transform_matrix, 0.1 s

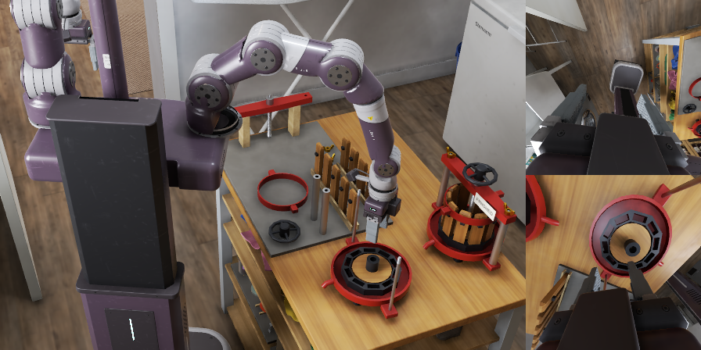R 21 -596 140, 0 -1 -100, -89 45 0, 52. L 345 226 386, 0 0 -100, 0 -100 0, 94. Base. Camera -1302 -404 1408, 77 6 -64, 8 -100 1
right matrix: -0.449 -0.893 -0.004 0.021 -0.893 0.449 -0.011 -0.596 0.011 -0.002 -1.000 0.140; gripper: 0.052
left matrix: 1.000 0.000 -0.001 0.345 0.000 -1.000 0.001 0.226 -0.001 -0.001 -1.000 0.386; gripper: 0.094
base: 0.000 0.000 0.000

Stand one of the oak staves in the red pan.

right matrix: -0.584 -0.812 0.003 0.059 -0.812 0.584 -0.007 -0.602 0.004 -0.006 -1.000 0.151; gripper: 0.032
left matrix: 1.000 0.000 -0.001 0.346 0.000 -1.000 -0.001 0.225 -0.001 0.001 -1.000 0.386
